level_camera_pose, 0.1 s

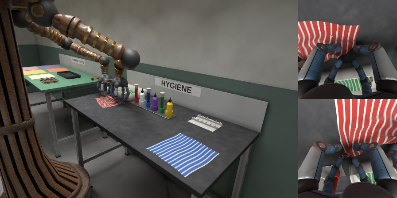R -222 486 1384, 0 100 1, 24 -1 97, 56, tips 0 -38 179, 38 0 179, 0 38 179, -37 0 179. L -360 487 1508, 0 100 0, -97 0 24, 56, tips 0 38 179, 38 0 179, 0 -38 179, -38 0 179. Base. Camera 529, 1 33 94, 100 -2 0
R444621596500600501524499597056t500500500i500500500m500500500r500500500 L410622627500600500403500524056t500500500i500500500m500500500r500500500 B500500500

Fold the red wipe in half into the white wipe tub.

R445621596500600500524499597057r499500501
